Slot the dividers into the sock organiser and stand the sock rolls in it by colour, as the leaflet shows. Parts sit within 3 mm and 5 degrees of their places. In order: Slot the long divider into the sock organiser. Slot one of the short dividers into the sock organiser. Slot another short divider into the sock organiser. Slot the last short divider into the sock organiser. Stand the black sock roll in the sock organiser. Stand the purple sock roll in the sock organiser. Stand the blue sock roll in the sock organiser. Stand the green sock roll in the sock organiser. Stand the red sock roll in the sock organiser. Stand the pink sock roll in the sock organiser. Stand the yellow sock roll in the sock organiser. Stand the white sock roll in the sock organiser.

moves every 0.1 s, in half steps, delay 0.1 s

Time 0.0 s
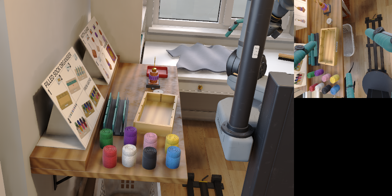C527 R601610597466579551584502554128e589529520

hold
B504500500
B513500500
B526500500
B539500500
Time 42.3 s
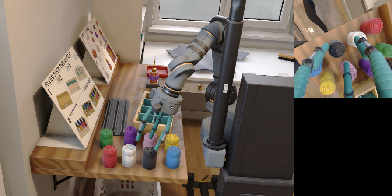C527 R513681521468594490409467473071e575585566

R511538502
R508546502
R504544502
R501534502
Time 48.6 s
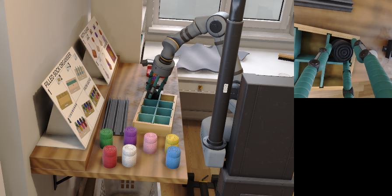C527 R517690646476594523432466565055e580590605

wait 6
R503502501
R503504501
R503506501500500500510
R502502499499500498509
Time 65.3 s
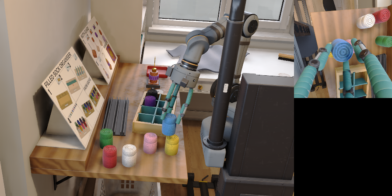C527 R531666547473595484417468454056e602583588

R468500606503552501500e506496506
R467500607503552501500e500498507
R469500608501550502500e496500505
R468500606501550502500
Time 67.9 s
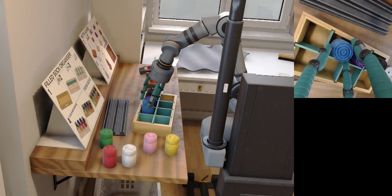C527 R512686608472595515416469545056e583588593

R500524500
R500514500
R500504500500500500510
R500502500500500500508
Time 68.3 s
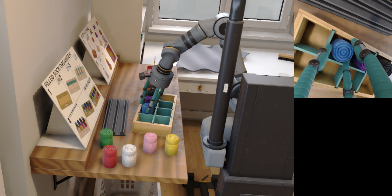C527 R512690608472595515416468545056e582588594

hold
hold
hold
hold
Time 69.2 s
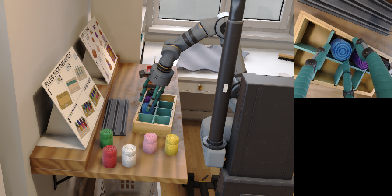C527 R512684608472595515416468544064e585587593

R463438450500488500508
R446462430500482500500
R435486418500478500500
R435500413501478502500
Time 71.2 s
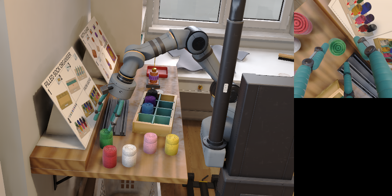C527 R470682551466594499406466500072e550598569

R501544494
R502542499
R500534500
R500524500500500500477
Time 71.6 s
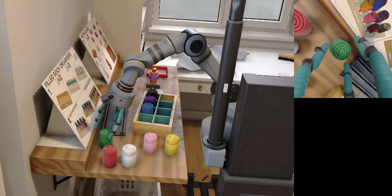C527 R470691550466594499406466499072e548600569

R500512500
R500506500
hold
hold
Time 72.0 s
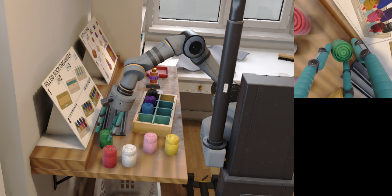C527 R470693550466594499406466499056e547601569

hold
hold
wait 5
R500466500
R501428502
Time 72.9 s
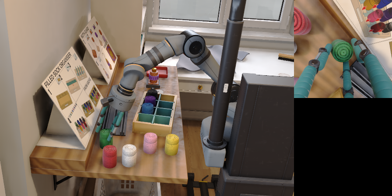C527 R470691550466594499406466499055e548600569

R506402506
R516398514502502499500
R535414537502510499500
R556438557500516500500
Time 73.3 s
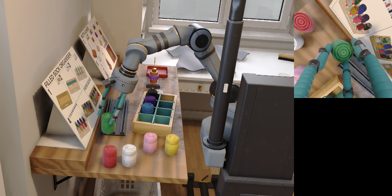C527 R474670554466594501406466502055e556593571

R571468573500520500500
R578488581502522499500
R581498581501522497500
R581500581499522498500
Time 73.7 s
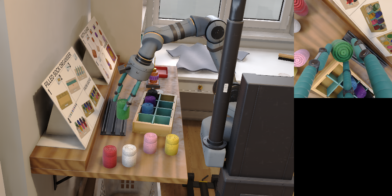C527 R490666571466594506408465516055e573587580

R581502581499520498500
R579504578501520497500
R563514562501516497500
R543524541501510497500
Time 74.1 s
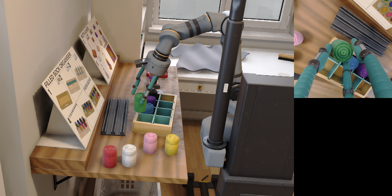C527 R506667587467594510411465529055e588584587

R520518520
R507506507
hold
R500500500
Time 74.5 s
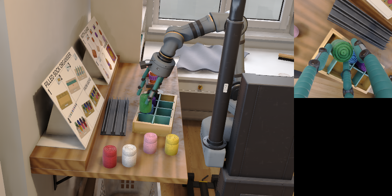C527 R509670589468594511411466530055e590584588

hold
hold
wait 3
R501526502
R501554502
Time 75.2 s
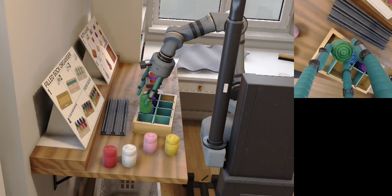C527 R509672590468594511411466530055e589584588

R501568502
R502566499
R502554499
R502542499
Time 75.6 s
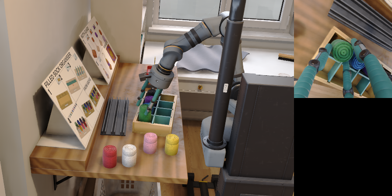C527 R509686590468594511411466531055e584586587

R502532499
R500522500
R500512500
R500504500500500500510
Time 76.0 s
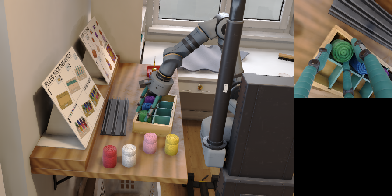C527 R509691590468594511411466531055e581587587

R500502500500500500508
R500500500
hold
hold
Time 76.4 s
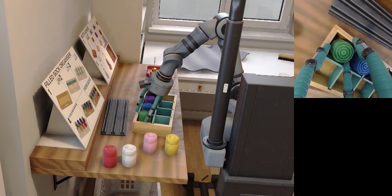C527 R509691590468594511411466531063e581587587

hold
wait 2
R499466498
R496432493500498500500
R486426466500492500500
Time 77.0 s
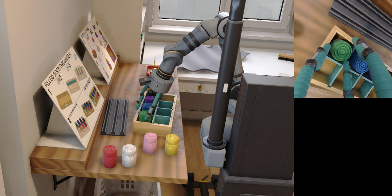C527 R509683589468594511411466530063e585586587

R469440437500484500508
R456466414500480500500
R451488401500478500500
R451500398500476500500
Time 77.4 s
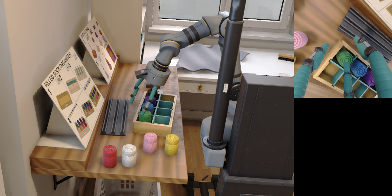C527 R501675572466594506408466518071e580586582

R448500398500474500500
R450500399500474500500
R451500398500476500500
R451500398498476501500
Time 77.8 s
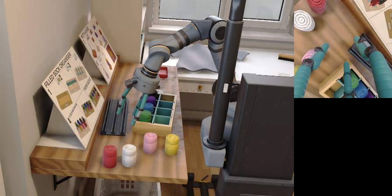C527 R490675550467594500406467500071e567589572

R451500398499476503500
R452502400499476503500
R453508404498476501500
R463524424498484501500
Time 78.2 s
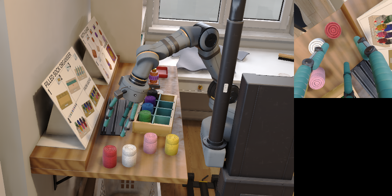C527 R480676528467594494407467483071e555593561

R476534451499492503500
R489524479
hold
hold
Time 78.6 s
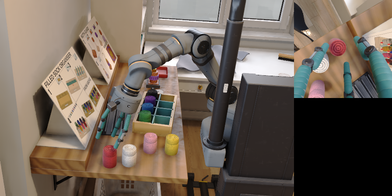C527 R477681521467594493408466479071e550596556

hold
R501520497
R504540495
R505546497
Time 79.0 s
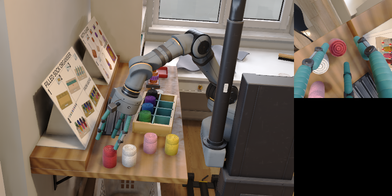C527 R477685521467594493408466479071e550597556

R502540499
R500532500
R500524500499500498477
R500512500
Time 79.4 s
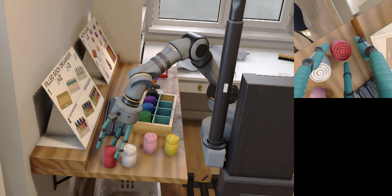C527 R477692521467594493408466480071e548600555

R500506500
R500502500
hold
hold
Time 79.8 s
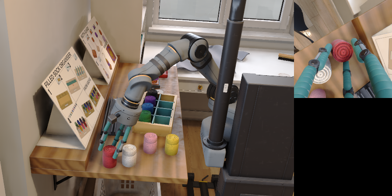C527 R477693521467594492408466480056e548600555

hold
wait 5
R500466500
R501432502
R504406507
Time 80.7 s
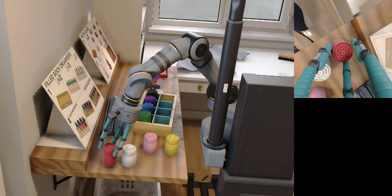C527 R477686521467594492408466480055e550598556

R508402516501502502500
R519416540500510500500
R532438568500520500500
R540464588500524500500
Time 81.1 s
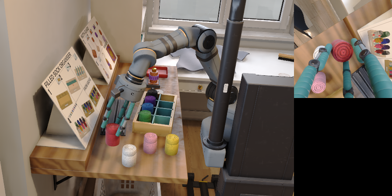C527 R481668529466594494407465487055e558591562

R547486596502524499500
R549498599501526497500
R549502599501526497500
R548502600502524499500
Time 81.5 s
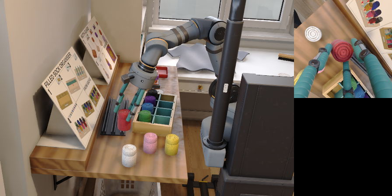C527 R490666548465594500406465502055e567587571

R547500598502524499500
R548500597501526497500
R548502597501526497500
R548500597500526500500
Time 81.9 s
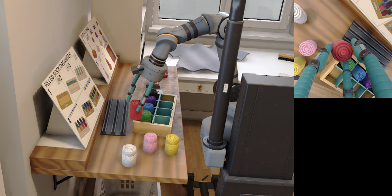C527 R502666572467594507409466522055e582584582

R548500597500526500500
R549500599502524499500
R548500600502524499500
R547500598502526499500
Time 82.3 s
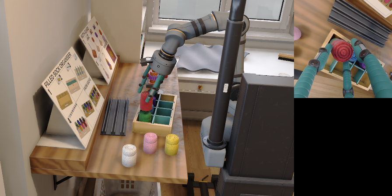C527 R512666594468594513414465538055e593583588

R548500597501526497500
R548500597502524499500
R548500597502524499500
R548500597502526499500
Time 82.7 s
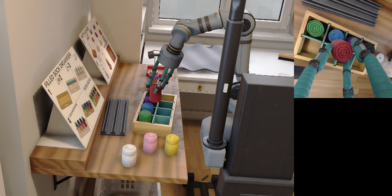C527 R522666615472594519423466553055e600583592

R548500597502526499500
R548500597502524499500
R546502594501524502500
R538514573501518502500
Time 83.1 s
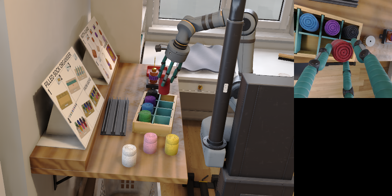C527 R533667636476594523434466567055e603583595

R525522550502510499500
R512516526
R503506508502502499500
hold
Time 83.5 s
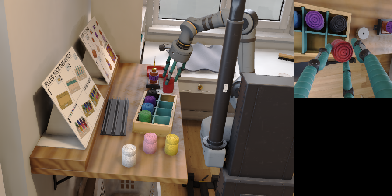C527 R536670643477594525437466570055e603584598

hold
hold
hold
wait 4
R500526500e499504510
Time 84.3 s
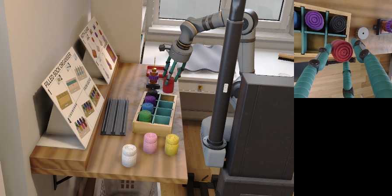C527 R536670643477594526437466570055e603584598

R500552500
R500566500
R499566498
R499554498
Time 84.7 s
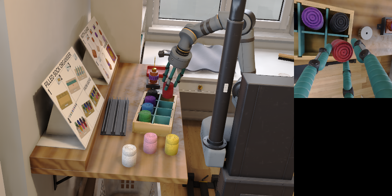C527 R536681643478594526437466570055e599586601

R502540499
R503530501
R500524500
hold
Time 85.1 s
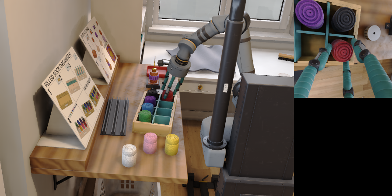C527 R536690643478594526437466570055e596587603

R500504500498500501510
R500502500498500501508
hold
hold
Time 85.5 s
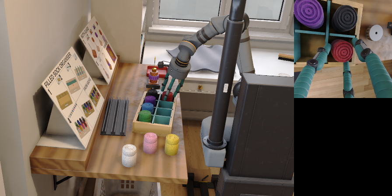C527 R536691643477594525438466570063e596587603

R500498500
hold
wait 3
R499466498
R499432491502498499500
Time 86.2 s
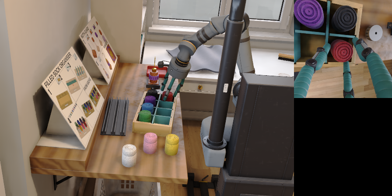C527 R536690643477594525438466571063e598586602

R493426464502490499500
R487440435499482498508
R479466411499476498500
R474488398499472498500
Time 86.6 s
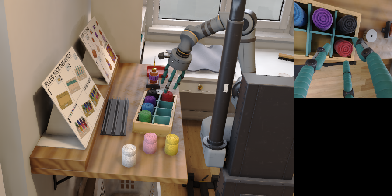C527 R534675633475594523431466564066e604584595

R475500390499468498500
R476502389499468498500
R476502389499470498500
R476500389497470499500
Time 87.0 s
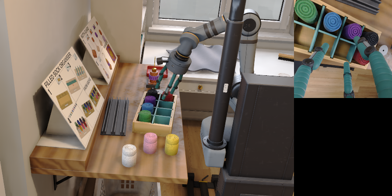C527 R529675610471594518418466547071e605583591

R474500389497470499500
R476502389496468498500
R476502389498468497500
R476500389499470498500
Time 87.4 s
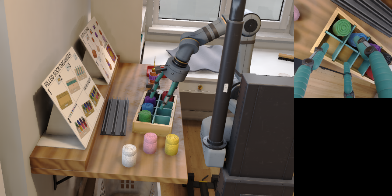C527 R524675586469594510410467527071e600583588

R476500389497470499500
R476500389497470499500
R475502390497470499500
R476508396497470499500
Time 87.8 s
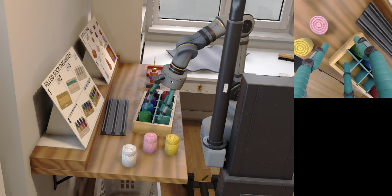C527 R519675565468595504406468509071e593583585

R483520418497478499500
R489530445498490501500
R495522474
R500508493
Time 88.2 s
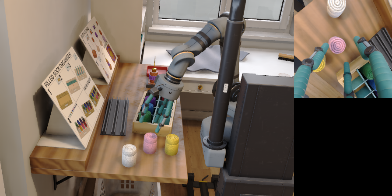C527 R515680547468595499405468495071e583584577

hold
hold
R500522504499498498500
R502542506
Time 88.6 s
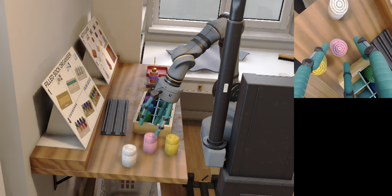C527 R515680546468595498405468494071e583584577

R500548504
R500542500
R500532500
R501524502500500500477
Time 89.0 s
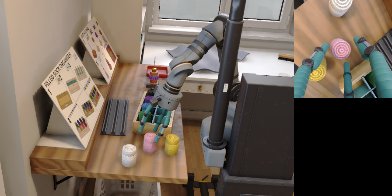C527 R516690547469595498405469494071e579586575

R500514500
hold
hold
R500500500
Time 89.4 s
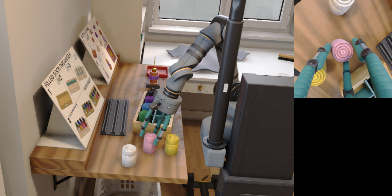C527 R516693547469595498405469494056e578586574

hold
hold
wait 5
R500466500
R501428502
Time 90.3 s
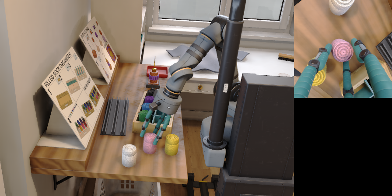C527 R516692547469595498405469494056e579585575

R503404508
R504398521502504499500
R510414546502514499500
R516438573500524500500
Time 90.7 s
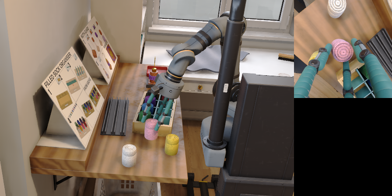C527 R516672550469595498405469496055e589583582

R521466596500530500500
R524488611502532499500
R525500612502534499500
R525500612503534501500
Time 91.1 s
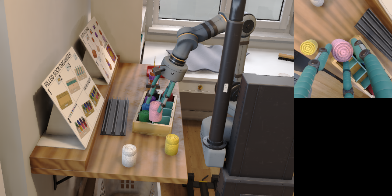C527 R521666571469595505407469517055e600583588

R528500613503534501500
R526500611502532499500
R526500611502532499500
R525500612503534501500
